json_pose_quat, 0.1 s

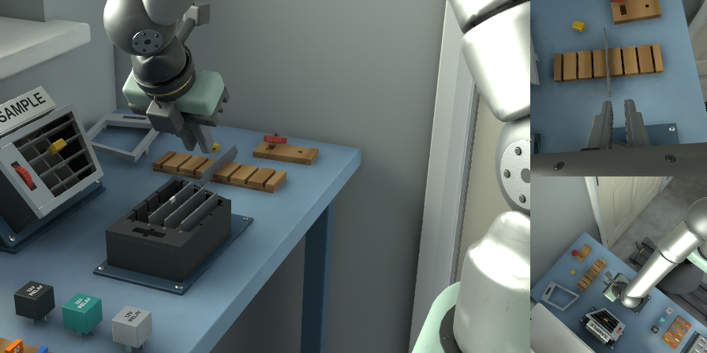R 490 -290 89, -1 -57 -82, -100 0 1, 13. Base. Camera 40 609 487, 34 -85 -41, -93 -38 2
{"arm": {"position": [0.490, -0.290, 0.089], "rotation": [0.214, 0.674, -0.676, 0.209], "gripper": 0.013}, "base": [0.000, 0.000, 0.000]}

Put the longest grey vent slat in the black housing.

{"arm": {"position": [0.498, -0.335, 0.082], "rotation": [0.213, 0.677, -0.673, 0.209]}}
